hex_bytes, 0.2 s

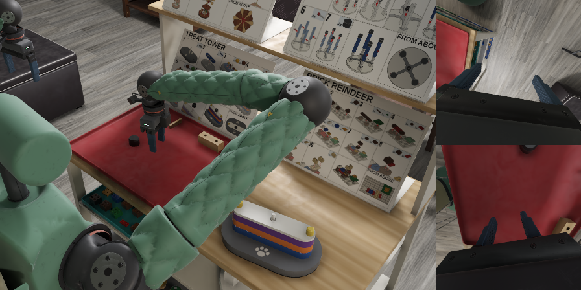R -183 896 1180, 0 100 0, 33 0 94, 50. L -640 763 1384, 0 100 0, -86 0 52, 110. Camera 989, 1 61 79, 100 -1 0

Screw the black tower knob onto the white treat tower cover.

A1B93A86D7FE7F67BA8A97FF7FF800800800800000
